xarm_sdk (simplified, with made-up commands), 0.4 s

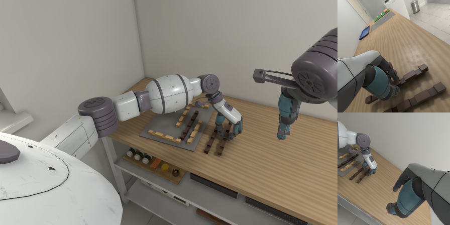R 631 -252 334, 0 0 -100, 100 0 0, 23, tips 21 28 153, 22 88 155, 9 54 92. L 875 -79 36, 1 3 -100, 0 100 3, 11, tips 22 -41 153, 34 -73 155, 9 -73 154. Base. Camera 129 -189 710, 71 37 -60, 43 -90 -6
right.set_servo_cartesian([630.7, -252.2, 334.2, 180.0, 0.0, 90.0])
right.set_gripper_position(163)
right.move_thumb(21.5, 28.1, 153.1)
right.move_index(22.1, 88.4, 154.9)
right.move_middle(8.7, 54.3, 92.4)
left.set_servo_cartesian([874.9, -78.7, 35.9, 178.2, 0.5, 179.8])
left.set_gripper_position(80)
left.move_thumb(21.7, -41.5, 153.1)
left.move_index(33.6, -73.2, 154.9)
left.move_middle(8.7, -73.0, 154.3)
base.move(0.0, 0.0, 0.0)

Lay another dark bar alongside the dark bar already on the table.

right.set_servo_cartesian([630.6, -251.7, 334.6, 180.0, 0.0, 90.0])
right.set_gripper_position(164)
right.move_thumb(21.6, 27.8, 153.1)
right.move_index(22.4, 88.0, 154.1)
right.move_middle(8.6, 55.1, 93.2)
left.set_servo_cartesian([874.8, -77.3, 28.3, 178.5, 0.6, 179.9])
left.set_gripper_position(0)
left.move_thumb(22.5, -53.4, 149.7)
left.move_index(32.5, -66.5, 152.8)
left.move_middle(8.8, -67.2, 152.5)
